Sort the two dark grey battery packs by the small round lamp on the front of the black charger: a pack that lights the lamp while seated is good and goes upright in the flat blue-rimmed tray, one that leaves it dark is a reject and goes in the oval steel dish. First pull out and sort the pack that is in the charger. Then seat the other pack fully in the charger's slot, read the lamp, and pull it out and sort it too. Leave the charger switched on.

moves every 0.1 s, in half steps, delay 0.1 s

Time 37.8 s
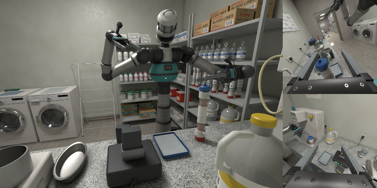C515 R490487428559539429422504438080e439526489 L577527416401512496499528596080e644532485

hold
R500510490
R501526474
R500548454502502502500
R499566436504504502500
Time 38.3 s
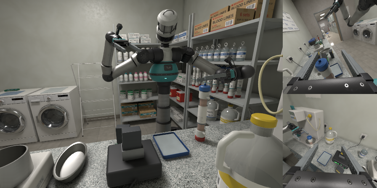C515 R490491424558539429422504438080e440528490 L577527416401512495499528596080e644532485

R500576424506506504500
R500580422508510506500
R498580422512512505500
R496580422512512507500
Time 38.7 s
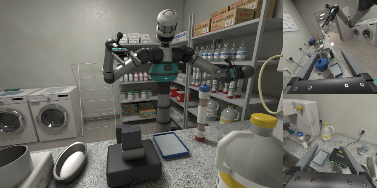C515 R490508408553545429418505442080e441532491 L577527416401512495499528596080e644532485

R496582420514514509500
R496582420516516509500
R496576426516518509500
R495566436516518509500
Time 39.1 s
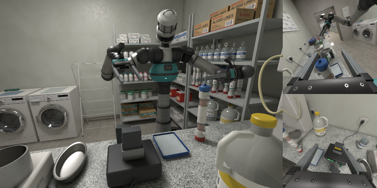C515 R490526391543557430413506452080e439526487 L577527416401513495499528596080e644532485

R493560444516516509500e496454454
R489558446516516509500e517494443
R489558444516518509500e537532436
R495558444518518509500e549540432
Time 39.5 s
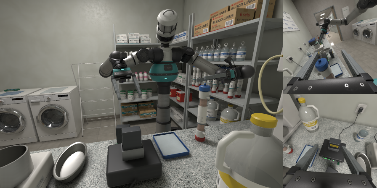C515 R489540379530569434407505463080e439518477 L577527416401513495499528596080e644532485

R497562446521520511500
R497562448519520513500
R498548460515516511500
R499530476510510508500
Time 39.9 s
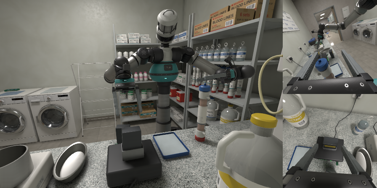C515 R489553367515580441403501476080e451526462 L577527416401513495499528596080e644532485

R498514490
R498504498502502500500
R500500500
hold
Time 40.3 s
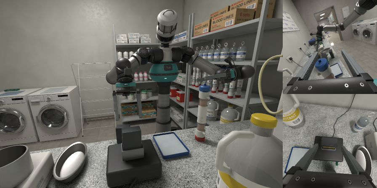C515 R489556365512582444402500480080e455527457 L577527416401512495499528596080e644532485

hold
hold
R502514500
R504528498
R508536490
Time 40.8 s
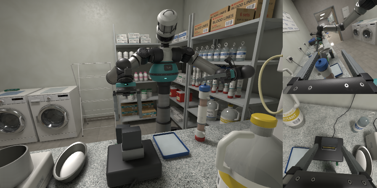C515 R489557365512582444402500480080e455527457 L577527416401512496499528596080e644532485

R507538480
R507542472
R507544470
R505540472
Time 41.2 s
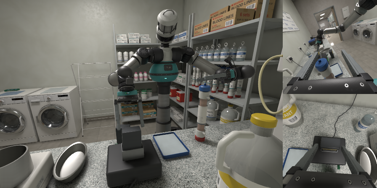C515 R490566361512582444402500480080e459530456 L577527416401512496499528596080e644532485

R505536476
R505530480
R503524484
R502514492
